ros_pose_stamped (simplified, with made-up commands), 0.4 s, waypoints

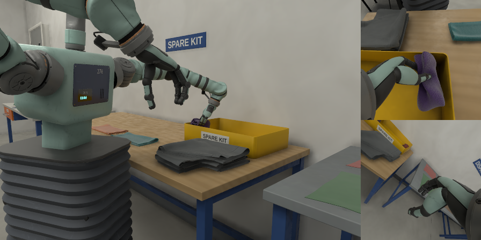R 464 -251 302, 6 7 -100, 64 76 9, 47, tips 13 10 105, 18 69 105, 4 69 105. L 314 646 104, -46 42 -78, 0 88 47, 0, tips 27 -38 104, 17 -54 104, 3 -39 106. Base. Camera 663 -744 349, -32 93 -16, 95 32 0
right_pose: {position: {x: 0.4637, y: -0.2511, z: 0.3022}, orientation: {x: 0.342, y: 0.939, z: 0.041, w: 0.016}}
right_gripper: {position: 0.0468}
right_thumb: {thumb_x: 0.0129, thumb_y: 0.0096, thumb_z: 0.1049}
right_index: {index_x: 0.0177, index_y: 0.0688, index_z: 0.1052}
right_middle: {middle_x: 0.0036, middle_y: 0.0690, middle_z: 0.1050}
left_pose: {position: {x: 0.3145, y: 0.6463, z: 0.1036}, orientation: {x: 0.058, y: -0.942, z: -0.237, w: 0.231}}
left_gripper: {position: 0.0000}
left_thumb: {thumb_x: 0.0274, thumb_y: -0.0380, thumb_z: 0.1037}
left_index: {index_x: 0.0172, index_y: -0.0539, index_z: 0.1037}
left_middle: {middle_x: 0.0033, middle_y: -0.0394, middle_z: 0.1060}
base: {forward: 0.0000, left: 0.0000, turn_left: 0.000}

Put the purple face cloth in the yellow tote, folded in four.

right_pose: {position: {x: 0.4636, y: -0.2512, z: 0.3022}, orientation: {x: 0.342, y: 0.939, z: 0.042, w: 0.016}}
right_gripper: {position: 0.0467}
right_thumb: {thumb_x: 0.0130, thumb_y: 0.0094, thumb_z: 0.1049}
right_index: {index_x: 0.0177, index_y: 0.0690, index_z: 0.1053}
right_middle: {middle_x: 0.0036, middle_y: 0.0693, middle_z: 0.1053}
left_pose: {position: {x: 0.3669, y: 0.6121, z: 0.0524}, orientation: {x: 0.063, y: -0.939, z: -0.251, w: 0.226}}
left_thumb: {thumb_x: 0.0175, thumb_y: -0.0689, thumb_z: 0.0850}
left_index: {index_x: 0.0172, index_y: -0.0384, index_z: 0.0984}
left_middle: {middle_x: 0.0052, middle_y: -0.0260, middle_z: 0.0970}
